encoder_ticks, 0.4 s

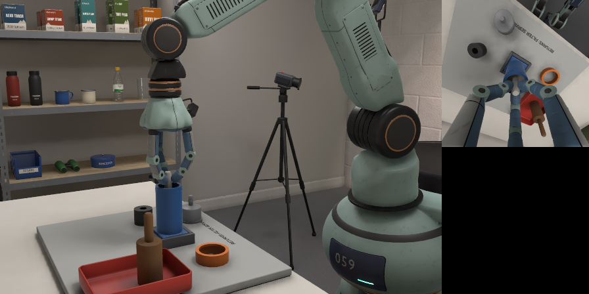R joints 20 14 98 4 60 -103, 437 -154 147, -1 0 -100, 14 99 0, 8, tips 0 -12 146, 11 6 146, -10 6 147. Torso joints 229. Base. Camera 891 564 367, -62 -76 -19, -78 63 0
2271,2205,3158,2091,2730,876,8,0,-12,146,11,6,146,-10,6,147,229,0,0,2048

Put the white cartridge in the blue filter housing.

2271,2204,3159,2091,2729,876,7,0,-14,146,12,7,146,-11,6,147,229,0,0,2048
